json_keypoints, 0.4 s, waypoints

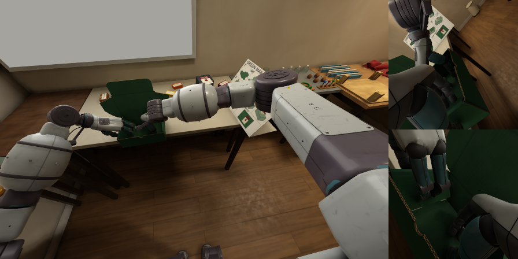R 697 146 22, 0 1 -100, 87 50 0, 21, tips 20 38 152, 30 78 154, 5 80 154. L 673 292 59, 31 -4 -95, -10 99 -7, 42, tips 21 -27 153, 30 -91 155, 6 -89 154. Base. Head -10 50. Camera 174 -15 618, 63 -11 -77, -17 -98 0
{"right": {"points": [697.8, 144.7, 142.3, 679.8, 135.4, 22.3, 715.0, 155.8, 22.4], "thumb": [20.4, 38.2, 152.0], "index": [29.7, 78.4, 153.7], "middle": [5.4, 80.1, 153.8]}, "left": {"points": [635.9, 296.7, 173.2, 670.0, 323.1, 57.0, 676.4, 261.4, 61.5], "thumb": [20.8, -27.3, 152.9], "index": [29.9, -91.2, 155.0], "middle": [5.7, -88.6, 154.3]}, "base": [0.0, 0.0, 0.000], "head": [-0.174, 0.874]}

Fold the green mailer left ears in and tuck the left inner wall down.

{"right": {"points": [697.4, 144.8, 131.9, 679.5, 135.0, 11.8, 715.0, 155.4, 11.9], "thumb": [21.3, 37.8, 152.2], "index": [29.7, 79.1, 154.0], "middle": [6.4, 80.0, 153.8]}, "left": {"points": [639.4, 297.5, 167.7, 674.3, 323.3, 52.1, 679.0, 265.7, 55.2], "thumb": [21.8, -31.3, 152.9], "index": [29.9, -89.7, 154.8], "middle": [5.7, -88.8, 154.1]}, "base": [0.0, 0.1, 0.000]}
